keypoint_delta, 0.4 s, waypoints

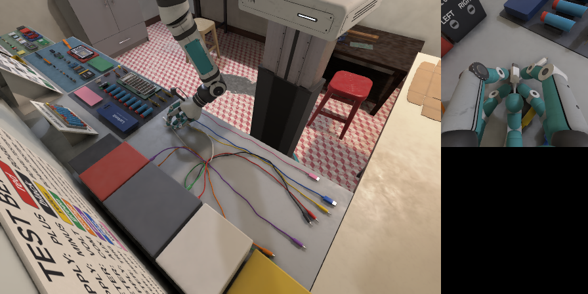R -220 648 610, -75 64 -19, 50 72 48, 26, tips 0 -29 146, 28 -9 147, 8 11 147, 12 -17 93, -14 -4 147. Base. Camera 669, -2 80 60, 100 3 0

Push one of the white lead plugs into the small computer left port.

R500503492498501514499500515t500500500i500500500m500500500r500500500l500500500 B500500500
